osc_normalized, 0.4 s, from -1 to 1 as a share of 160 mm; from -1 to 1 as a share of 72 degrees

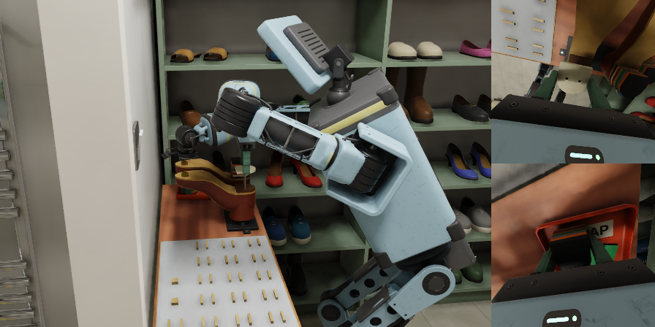R 641 -228 19, -1 -1 -100, 16 -99 1, 57. L 398 0 208, 0 -1 -100, 28 -96 1, 57. Base. Camera 170 1432 723, 15 -93 -33, -99 -16 0

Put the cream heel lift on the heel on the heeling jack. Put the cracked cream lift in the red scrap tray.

[-0.001, 0.000, -0.008, 0.000, 0.000, 0.000, 0.15, 0.011, -0.078, -0.066, 0.000, 0.000, 0.000, 0.15, 0.000, 0.000, 0.000]
